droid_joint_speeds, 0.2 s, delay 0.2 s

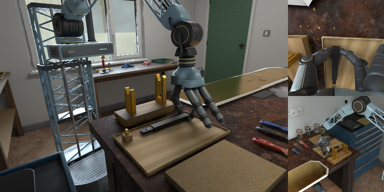R joints -3 57 2 81 -2 41 17, 848 56 929, 2 0 -100, 98 -20 2, 23, tips 0 -25 176, 30 125 157, 0 21 178, -30 125 157. Torso joints 648. Camera 1173 -465 1203, -69 66 -32, 70 71 -4

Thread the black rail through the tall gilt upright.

[0.00, 0.00, 0.00, 0.00, 0.00, 0.00, 0.00, 0.97, 0.000, 0.042, -0.023, 0.000, -0.021, 0.015, 0.000, -0.072, -0.042, 0.000, -0.020, 0.019, 0.000]
